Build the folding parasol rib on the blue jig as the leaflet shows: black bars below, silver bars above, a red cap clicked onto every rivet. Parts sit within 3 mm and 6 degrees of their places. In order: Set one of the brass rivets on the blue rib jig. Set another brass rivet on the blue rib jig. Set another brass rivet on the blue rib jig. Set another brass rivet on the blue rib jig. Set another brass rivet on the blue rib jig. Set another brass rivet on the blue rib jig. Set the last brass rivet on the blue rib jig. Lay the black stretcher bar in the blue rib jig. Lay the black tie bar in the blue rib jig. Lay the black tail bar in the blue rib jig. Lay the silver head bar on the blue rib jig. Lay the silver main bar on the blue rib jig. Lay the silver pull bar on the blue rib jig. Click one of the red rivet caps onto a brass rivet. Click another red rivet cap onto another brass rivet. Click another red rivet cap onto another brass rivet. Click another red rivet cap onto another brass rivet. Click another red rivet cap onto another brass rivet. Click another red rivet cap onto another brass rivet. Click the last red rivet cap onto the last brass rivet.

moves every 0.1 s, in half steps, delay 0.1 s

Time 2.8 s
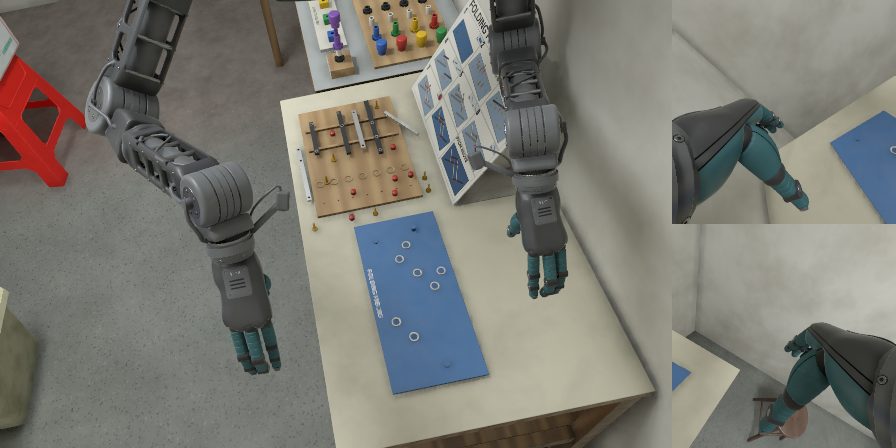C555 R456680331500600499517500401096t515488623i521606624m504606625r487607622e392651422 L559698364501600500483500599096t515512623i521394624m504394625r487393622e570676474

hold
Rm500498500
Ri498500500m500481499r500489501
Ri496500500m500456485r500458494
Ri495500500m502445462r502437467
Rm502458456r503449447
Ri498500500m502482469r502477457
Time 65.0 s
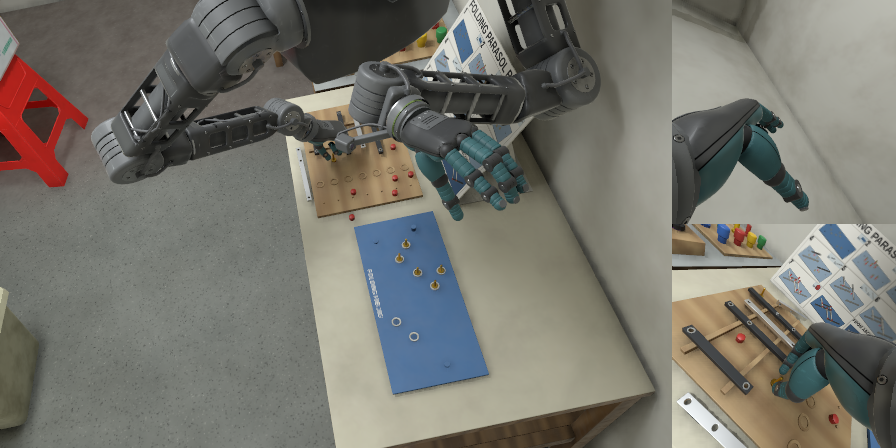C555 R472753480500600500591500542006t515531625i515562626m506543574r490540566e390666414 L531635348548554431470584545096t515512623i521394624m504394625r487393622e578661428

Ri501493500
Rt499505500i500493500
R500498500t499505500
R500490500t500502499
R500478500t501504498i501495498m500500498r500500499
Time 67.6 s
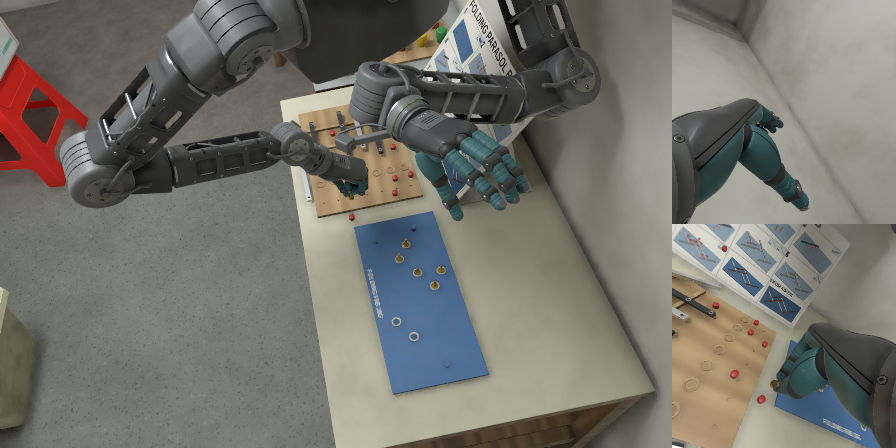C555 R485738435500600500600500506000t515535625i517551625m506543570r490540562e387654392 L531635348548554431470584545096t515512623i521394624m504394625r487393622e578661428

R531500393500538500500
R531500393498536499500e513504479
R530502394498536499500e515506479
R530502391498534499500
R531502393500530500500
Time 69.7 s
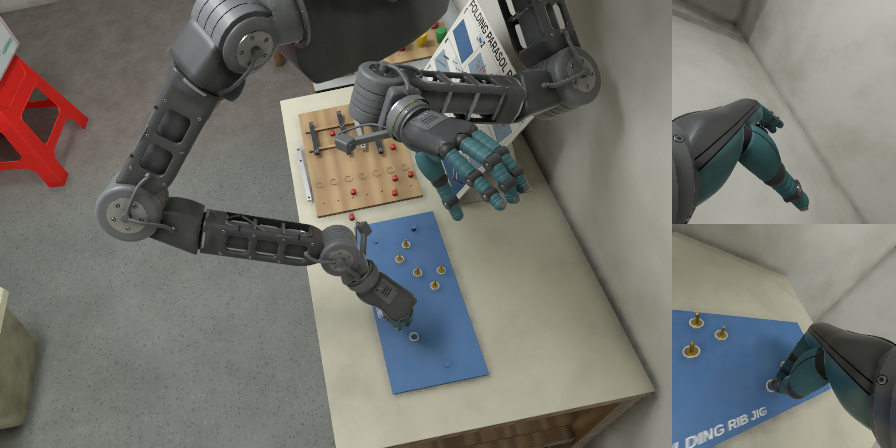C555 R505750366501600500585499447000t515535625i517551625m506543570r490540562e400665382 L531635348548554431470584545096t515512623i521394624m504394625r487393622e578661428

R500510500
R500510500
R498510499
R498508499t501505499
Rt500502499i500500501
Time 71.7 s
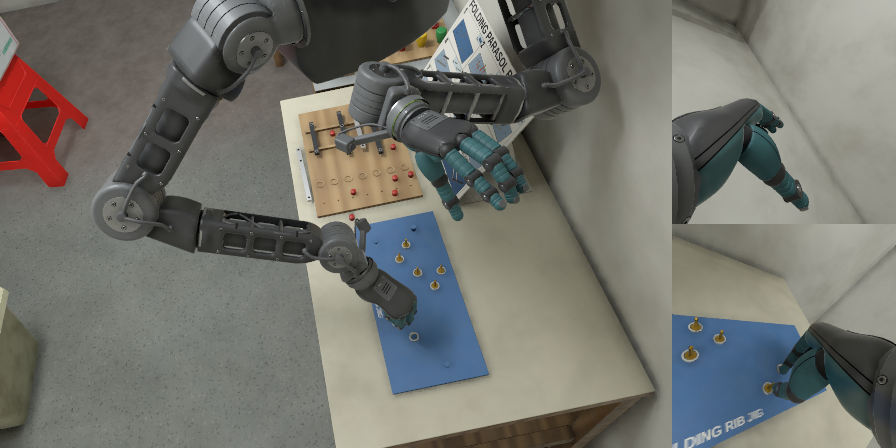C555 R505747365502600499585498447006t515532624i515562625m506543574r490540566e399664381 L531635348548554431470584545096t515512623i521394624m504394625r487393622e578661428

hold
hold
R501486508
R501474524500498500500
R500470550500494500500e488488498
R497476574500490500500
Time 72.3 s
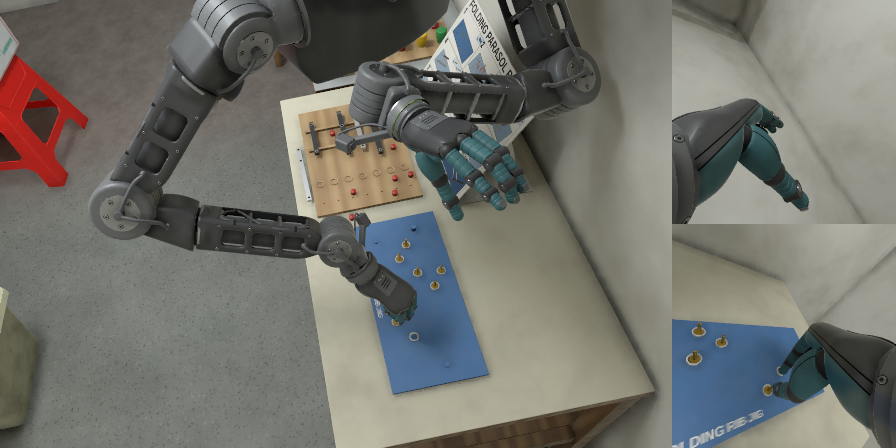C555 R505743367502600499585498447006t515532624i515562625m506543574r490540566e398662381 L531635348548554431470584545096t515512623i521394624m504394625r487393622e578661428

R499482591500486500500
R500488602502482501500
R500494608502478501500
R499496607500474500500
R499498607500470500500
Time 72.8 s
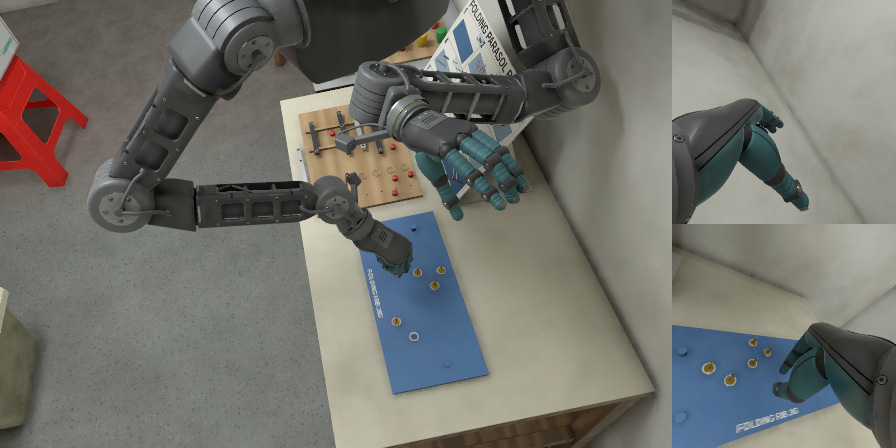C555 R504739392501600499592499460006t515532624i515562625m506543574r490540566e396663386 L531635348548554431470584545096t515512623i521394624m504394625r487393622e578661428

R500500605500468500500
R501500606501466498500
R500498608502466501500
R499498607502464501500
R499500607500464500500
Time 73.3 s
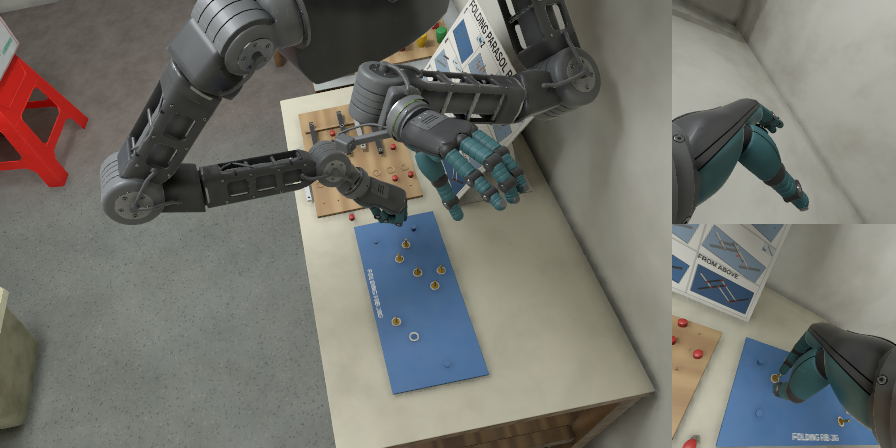C555 R504739421501600500599499489006t515532624i515562625m506543574r490540566e397668393 L531635348548554431469584545096t515512623i521394624m504394625r487393622e578661428

R499500607500464500500e521526518
R499500607502464501500
R500500605502464501500
R499500607502464501500
R499498607500464500500
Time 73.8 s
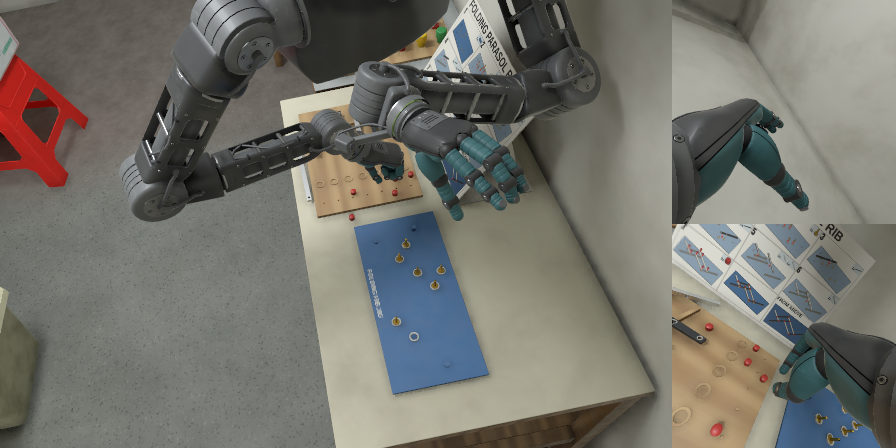C555 R503739450500600500597500523006t515532624i515562625m506543574r490540566e402675400 L531635348549554431470584545096t515512623i521394624m504394625r487393622e578661428

R500500605500464500500
R500498605502464501500
R500498605502464501500
R499500607500466500500
R500500608501466498500e552532541
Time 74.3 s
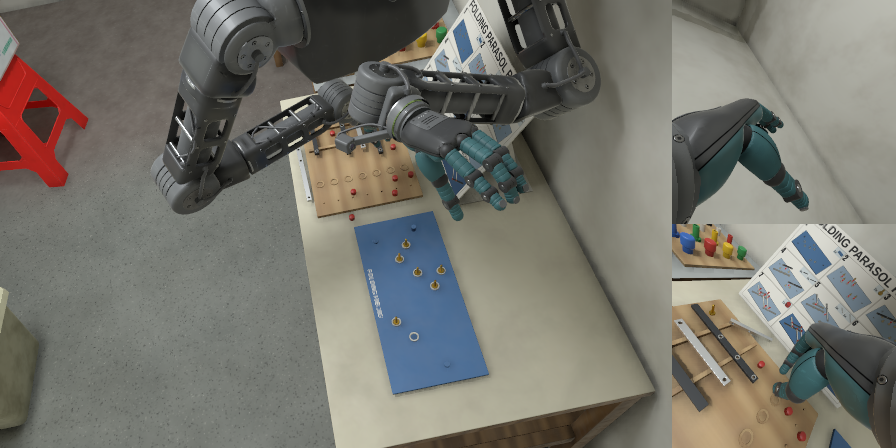C555 R503739479500600500584500554006t515532624i515562625m506543574r490540566e412684410 L531635348548554431470584545096t515512623i521394624m504394625r487393622e578661428

R499500609502470501500e555528544
R500500605502474501500
R500502605502476501500
R498508601500480500500
R500512587500484500500
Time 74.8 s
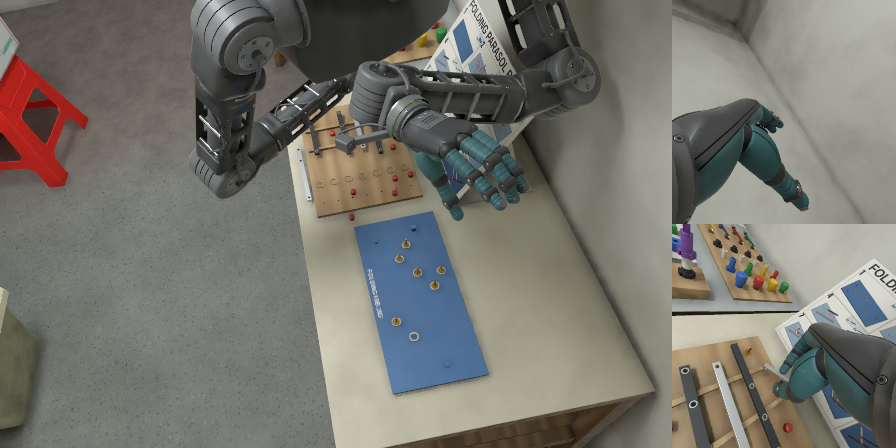C555 R502740508500600500567500575006t515532624i515562625m506543574r490540566e426691424 L531635348548554431469584545096t515512623i521394624m504394625r487393622e578661428

R499516570501488498500
R500520547501492498500
R499522528502494501500
R500522513
R502520504
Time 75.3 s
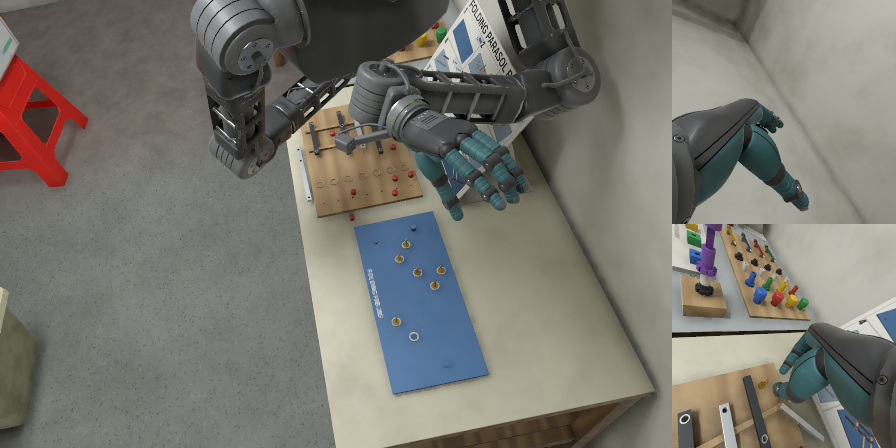C555 R502744525500600499558501581006t515532624i515562625m506543574r490540566e433692434 L531635348548554431469584545096t515512623i521394624m504394625r487393622e578661428

R500516500
R500512500
hold
hold
hold
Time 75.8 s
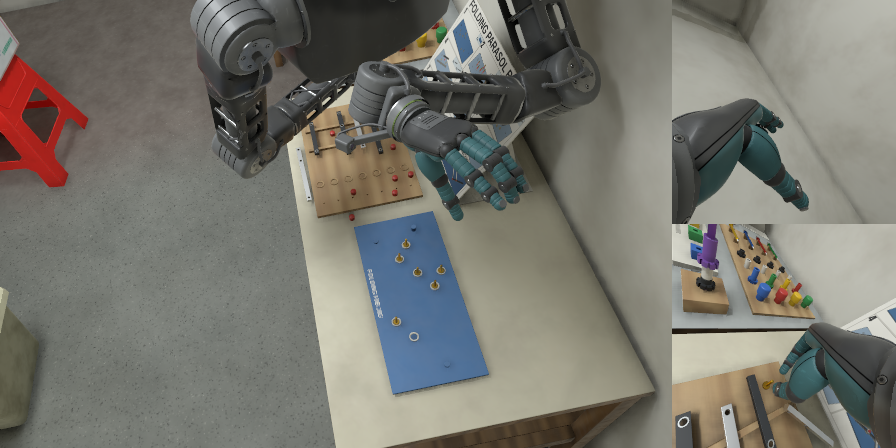C555 R502748525500600500558500581006t515532624i515562625m506543574r490540566e434692435 L531635348548554431470584545096t515512623i521394624m504394625r487393622e578661428

R496506502
R493514502
R495518503
R497520503
R499516502
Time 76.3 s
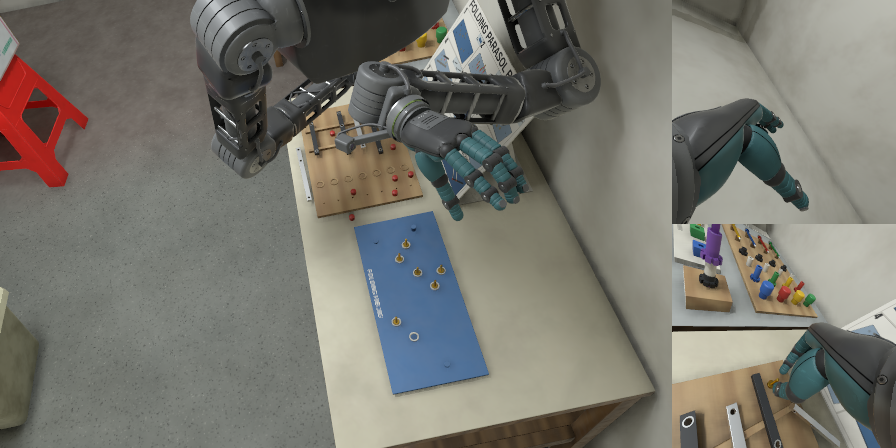C555 R501751526500600500558500581006t515532624i515562625m506543574r490540566e434692435 L531635348548554431470584545096t515512623i521394624m504394625r487393622e578661428

R500512500
hold
hold
Rt500504500i500495500
hold
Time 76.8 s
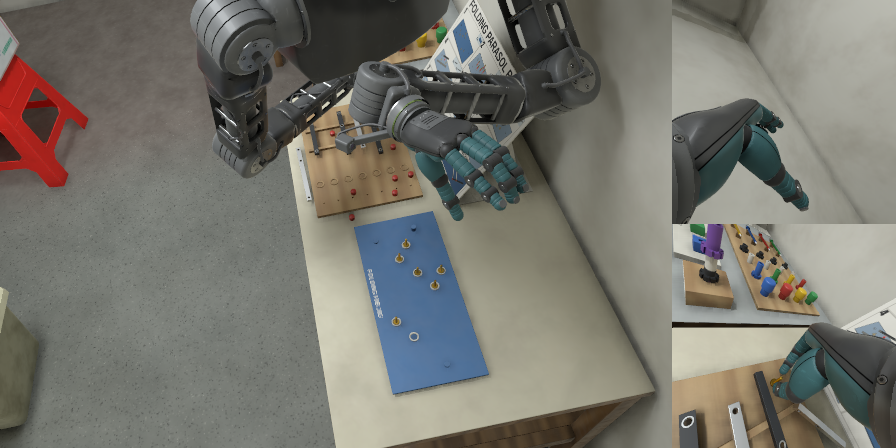C555 R501753526500600500558500581006t515532624i515562625m506543574r490540566e434692435 L531635348548554431470584545096t515512623i521394624m504394625r487393622e578661428

Rt500504500i501495500
Rt500504500i501495500
Rt500504500i501495500
Rt500504500i500495500
Rt500501499i500498499
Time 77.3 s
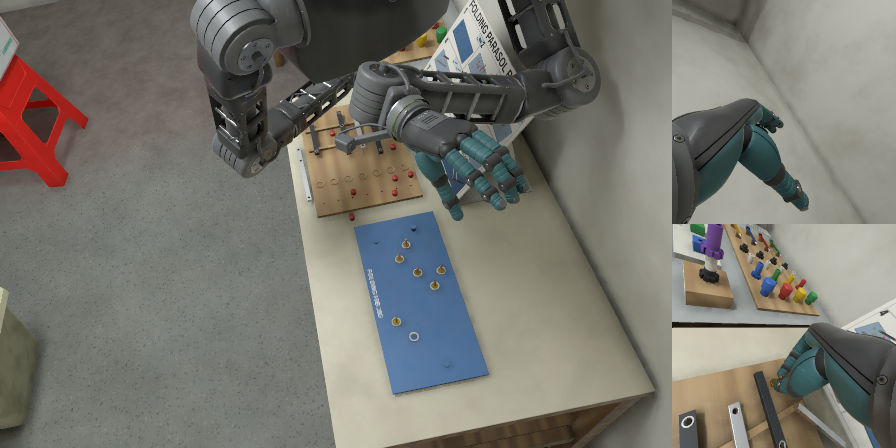C555 R501753526500600500558500581000t515537625i516555626m506543574r490540566e434692435 L531635348548554431470584545096t515512623i521394624m504394625r487393622e578661428

Rt500503498i500496498m500500498r500500498
Rt501505499i501495498m500500497r500500497
R498490499t501507499i501496499m500500497
R498478499m500500497r500500497
R499468502
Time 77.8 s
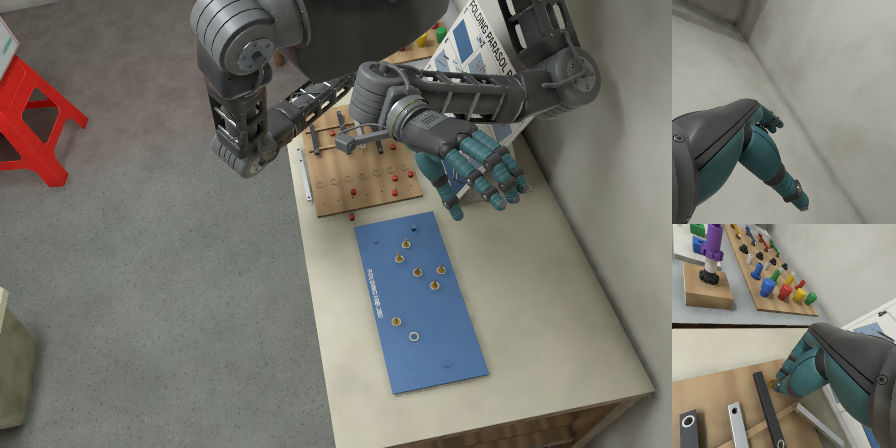C555 R501752525500600500558500581000t515536625i517551626m506543571r490540563e434692435 L531635348548554431470584545096t515512623i521394624m504394625r487393622e578661428

R500466500
R500472500
R500480500
R500490500
hold
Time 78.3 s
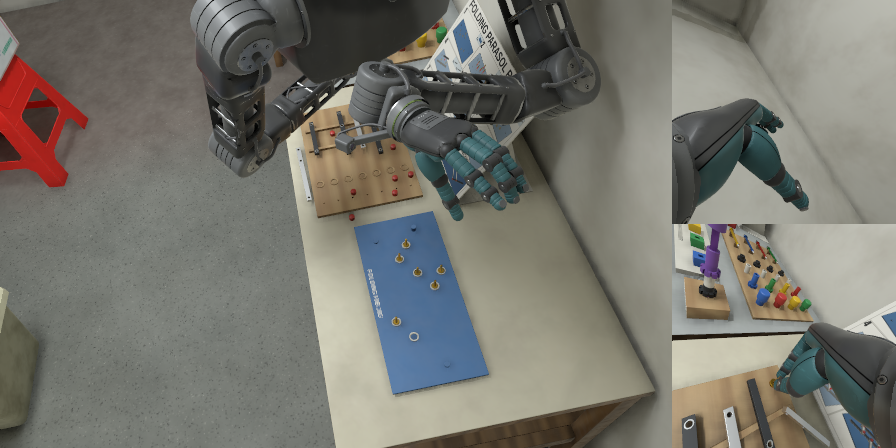C555 R501744526500600500558500581000t515537625i517553626m506543570r490540562e433691435 L531635348548554431470584545096t515512623i521394624m504394625r487393622e578661428

hold
R501486490
R501474477500502500500
R503472450500506500500
R505478426500508500500e479504448
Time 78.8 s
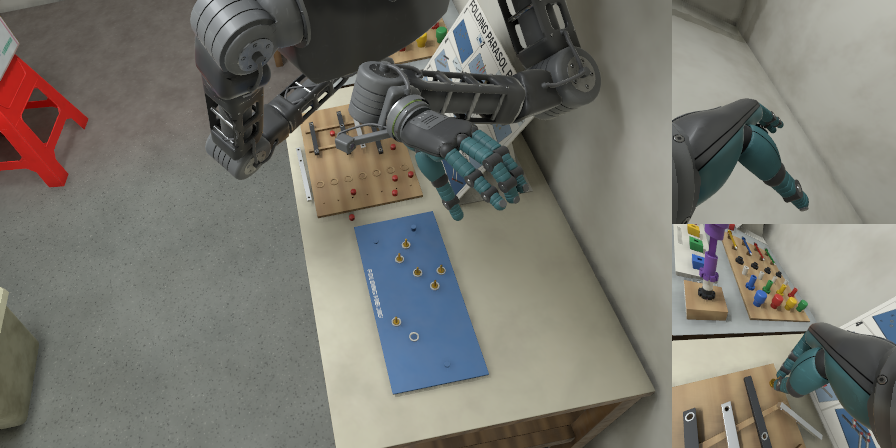C555 R501741522500600500559500581000t515537625i517553626m506543570r490540562e431691434 L531635348548554431470584545096t515512623i521394624m504394625r487393622e578661428

R505486407500512500500e474500435
R506492397500516500500e468494433
R506494395500520500500
R507498393498522499500
R507500393498526499500
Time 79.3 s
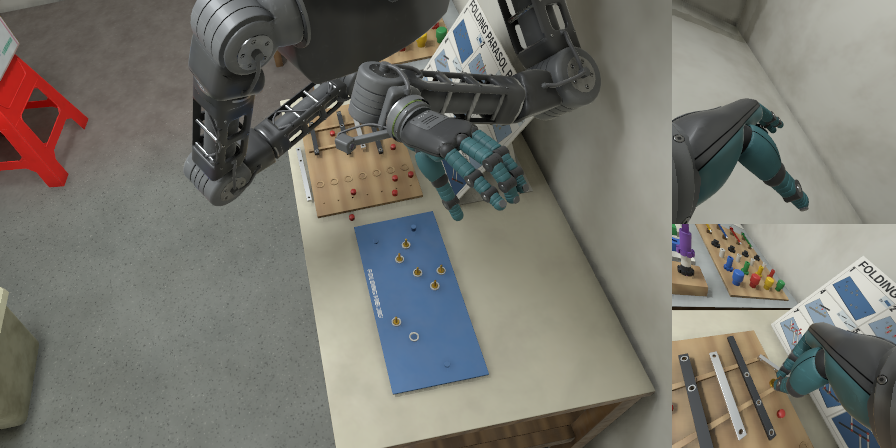C555 R503737496500600500570500571000t515537625i517553626m506543570r490540562e423690417 L531635348548554431470584545096t515512623i521394624m504394625r487393622e578661428

R507502393500530500500
R506502395500534500500
R506502395498536499500
R506502395498536499500
R506502395500536500500
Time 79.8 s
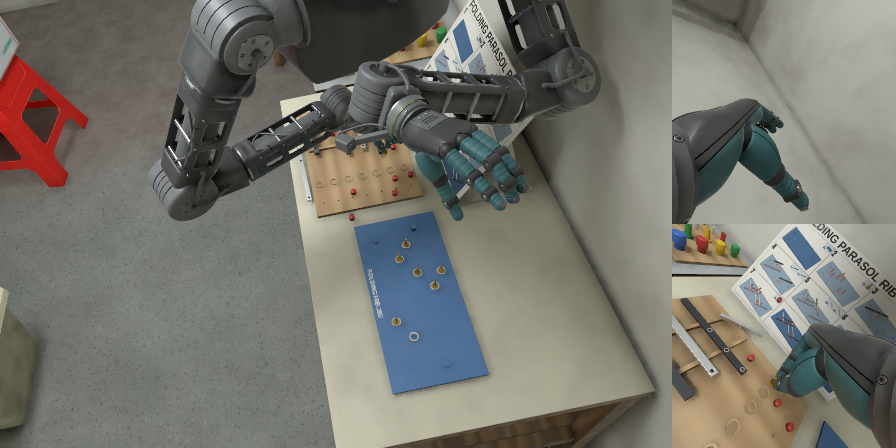C555 R505738467501600500588499547000t515537625i517553626m506543570r490540562e411683404 L531635348548554431470584545096t515512623i521394624m504394625r487393622e578661428

R507500393500536500500
R507500393498536499500e475470468
R507502393498536499500t502507498i500496499r500501500
R507502393497536500500
R506500395500536500500
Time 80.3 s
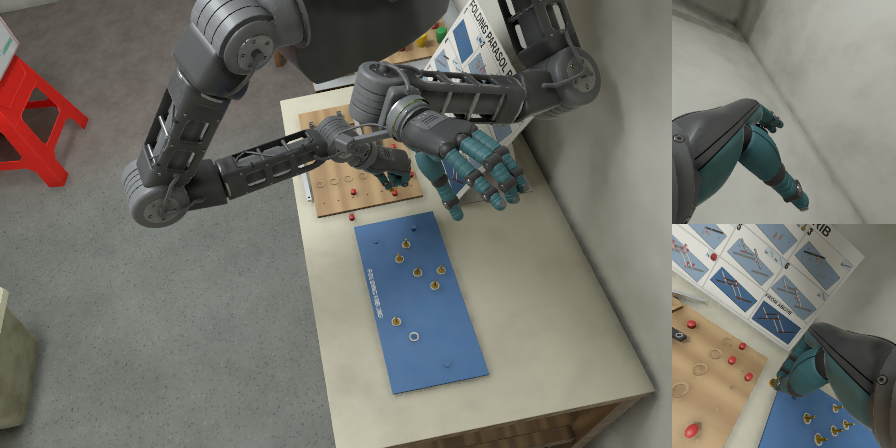C555 R507738438501600500599499515000t515537625i517553626m506543570r490541562e403674395 L531635348548554431470584545096t515512623i521394624m504394625r487393622e578661428

R506500395500536500500
R507502393498536499500
R507502396497536500500
R506502395499536502500
R507500393500534500500e500490479
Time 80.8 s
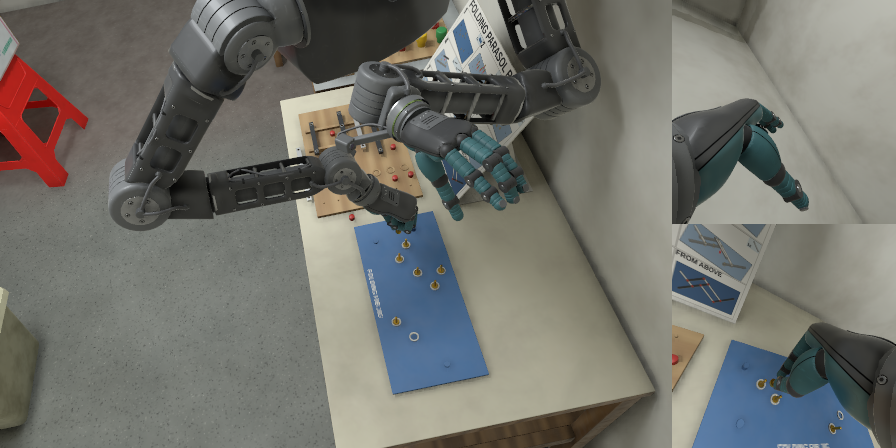C555 R509738409501600499598499482000t515538625i516553626m506543570r490541562e399669390 L531635348548554431470584545096t515512623i521394624m504394625r487393622e578661428

R507500393498532499500e502490476
R506502395498528499500
R507502396498524499500
R507504393499522502500
R507508393499518502500
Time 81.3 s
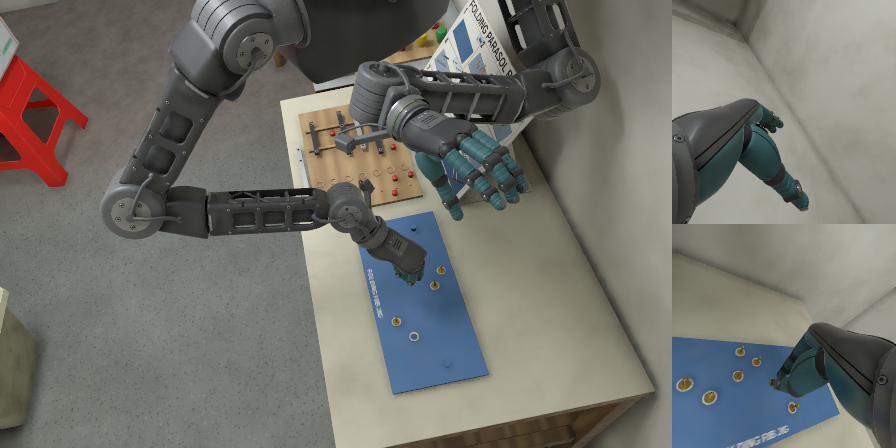C555 R511738380502600499590498456000t515538625i516553626m506543570r490541562e400667384 L531635348548554431470584545096t515512623i521394624m504394625r487393622e578661428

R506512400498514499500
R505518417498510499500
R505526436500508500500
R503532463
R502532486
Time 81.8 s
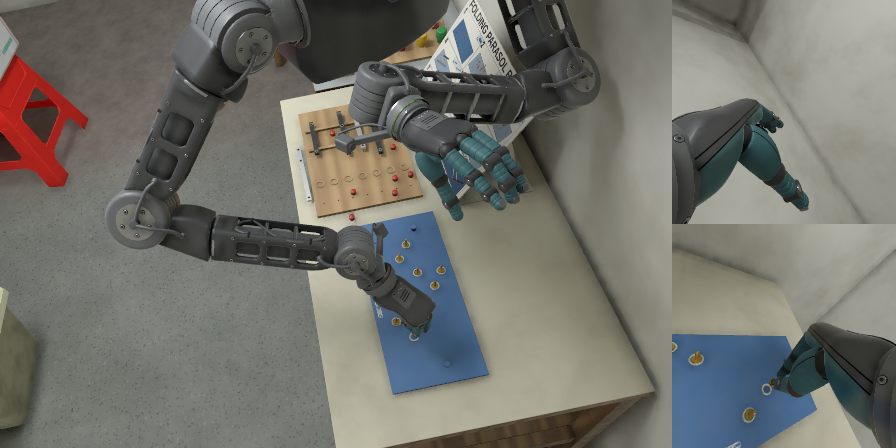C555 R513743358501600498584498446000t515538625i516553626m506543570r490541562e405667379 L531635348548554431470584545096t515512623i521394624m504394625r487393622e578661428

R498528499
R500522500
R500518500
R500512500
hold
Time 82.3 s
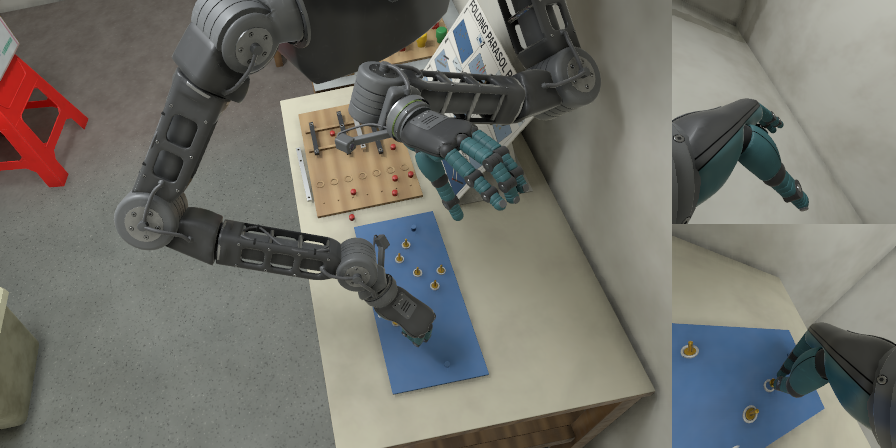C555 R513749357501600498584498447000t515538625i516553626m506543570r490541562e407670380 L531635348548554431470584545096t515512623i521394624m504394625r487393622e578661428

R500502500
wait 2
R499502502t500506498
R499506502
R500510500
R500512500498500499500
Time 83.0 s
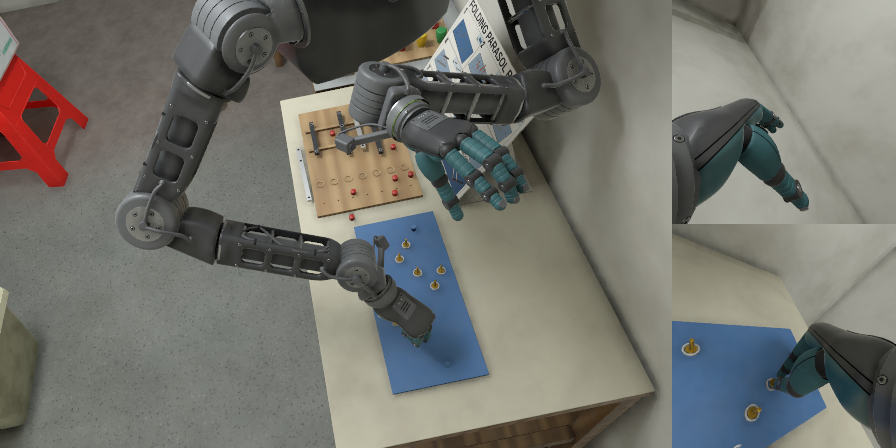C555 R513750357501600498584498446000t515538625i516553626m506543570r490541562e407670381 L531635348548554431470584545096t515512623i521394624m504394625r487393622e578661428

R500510500
R500506500t501504499i501497499
Rt500501500i500499500
Rt500499500i500501500
Rt500497500i499504501
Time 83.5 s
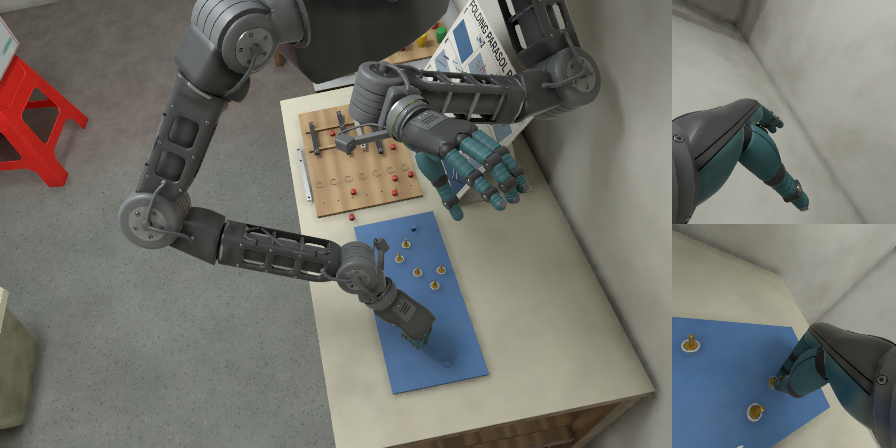C555 R513752357502600498584497447000t515537625i517553626m506543570r490541562e407671382 L531635348548554431470584545096t515512623i521394624m504394625r487393622e578661428

Rt500496499i498509501
Rt501492499i498516500m500500502r500499502
Rt500496500i498512500m500500503r500499503
Rt500499500i499506499m500500502r500499503
Rt500502500i500498499m500500502r500500502
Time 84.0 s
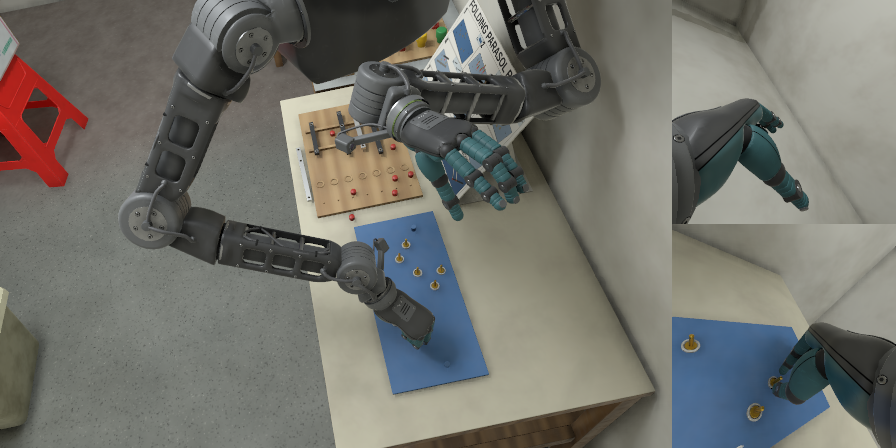C555 R513752357502600498584497447009t515530624i515564627m506543571r490540563e407671382 L531635348548554431470584545096t515512623i521394624m504394625r487393622e578661428

Ri501496499m500500502
R500498500r500500501
R500486500
R500474500
R500470500e495484485
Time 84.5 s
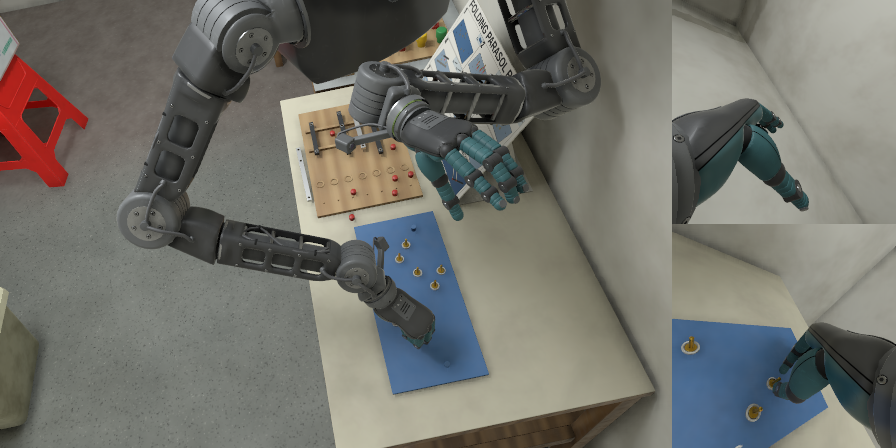C555 R513750357502600498584497446006t515532624i516562626m506543574r490540566e407671381 L531635348548554431470584545096t515512623i521394624m504394625r487393622e578661428

R500476500
R500486500
hold
hold
hold
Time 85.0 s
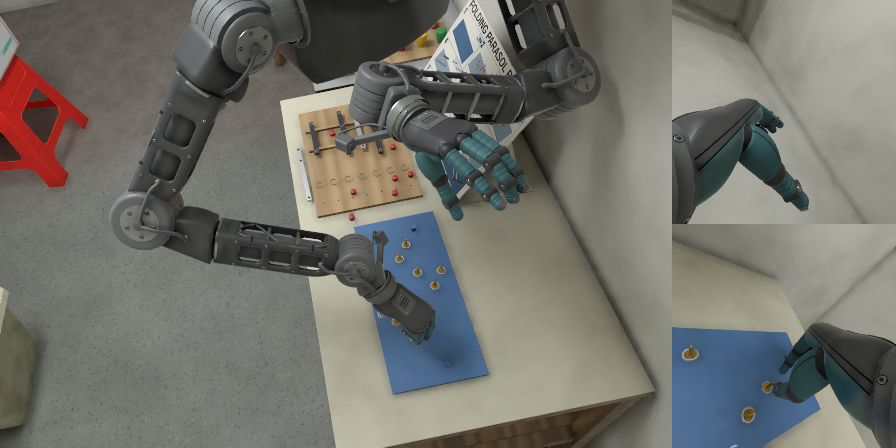C555 R513746357502600498584497446006t515532624i516562626m506543574r490540566e406668379 L531635348548554431470584545096t515512623i521394624m504394625r487393622e578661428

R499488510t500497500i499503500
R498476527500498500500
R496474551500496500500t500497500
R492478574500494500500
R491484594502494501500
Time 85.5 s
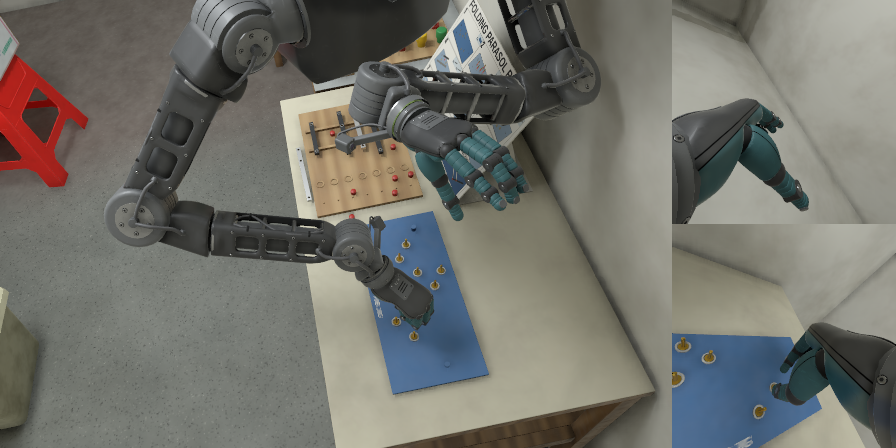C555 R512742365502600498585497448011t515529624i515565626m506544574r490540566e404667380 L531635348548554431470584545096t515512623i521394624m504394625r487393622e578661428

R490490604502492501500
R492496608500488500500
R490498607500486500500
R490498607500486500500
R490500607502484501500e493508533
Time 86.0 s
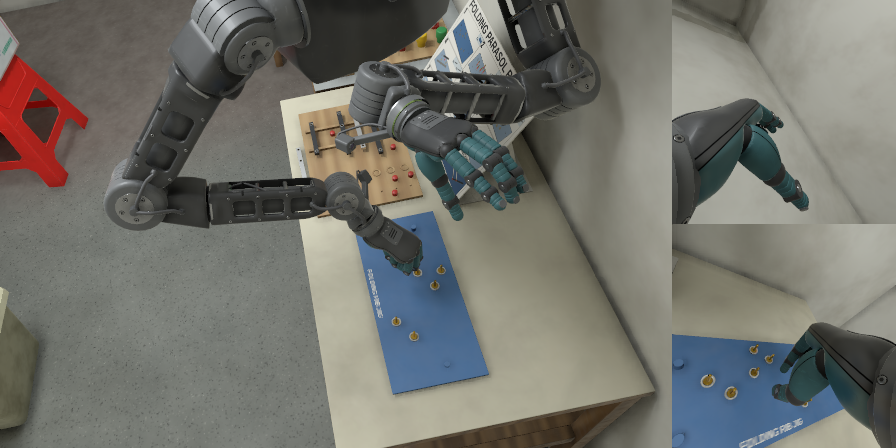C555 R509740393502600498590497457011t515528624i515565626m506544574r490540566e399669390 L531635348548554431470584545096t515512623i521394624m504394625r487393622e578661428

R490500607502482501500e495508530
R491498606500480500500
R490500607500478500500
R490502607502478501500
R490500607502478501500
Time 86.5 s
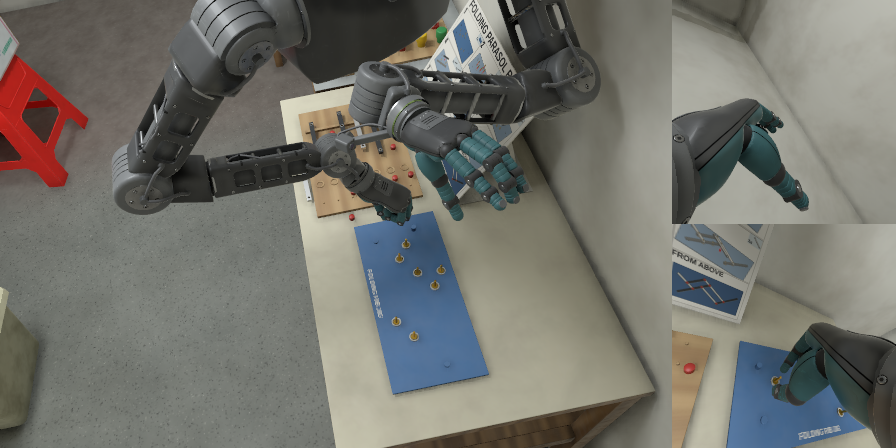C555 R506740422502600498597498474011t515528624i515565626m506544574r490540566e397671400 L531635348548554431470584545096t515512623i521394624m504394625r487393622e578661428

R490500607502476501500
R490500607502476501500
R491500606500478500500e509514536
R490500607500480500500
R490498607502480501500
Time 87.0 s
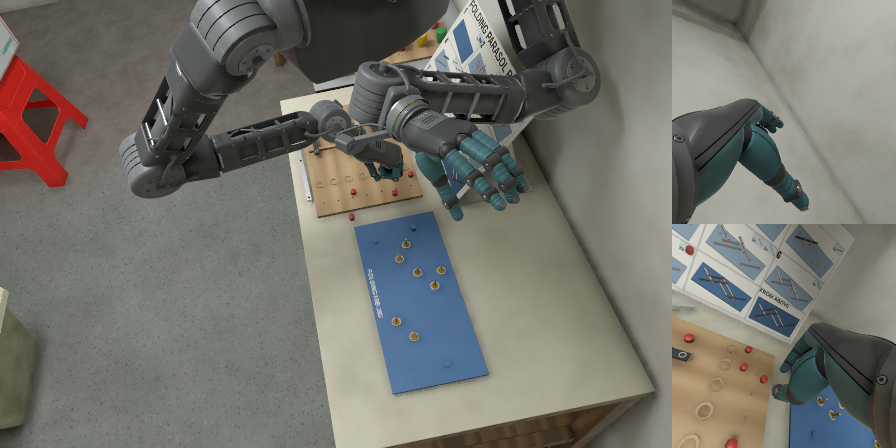C555 R503740451501600499600499495011t515528624i515565626m506544574r490540566e398674412 L531635348548554431470584545096t515512623i521394624m504394625r487393622e578661428

R490498607502482501500
R490500607502484501500
R490502607500486500500
R490502607500488500500e517506554
R490504607503490500500
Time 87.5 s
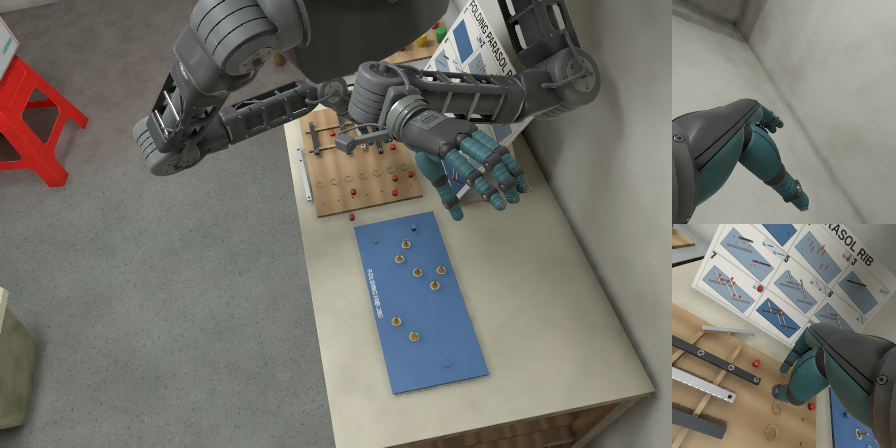C555 R500740481500600499599500510011t515528624i515565626m506544574r490540566e401677426 L531635348548554431470584545096t515512623i521394624m504394625r487393622e578661428

R493510601503492500500
R491516587500492500500
R494520569
R495526543
R497530521502498501500
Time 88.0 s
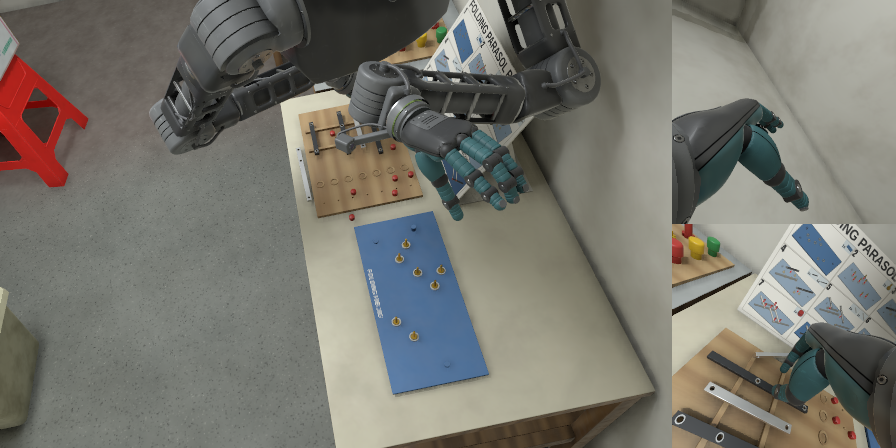C555 R498744504500600499599500516011t515528624i515565626m506544574r490540566e406678440 L531635348548554431470584545096t515512623i521394624m504394625r487393622e578661428

R499528507
R500522500
R501516498
R500512500
R500506500
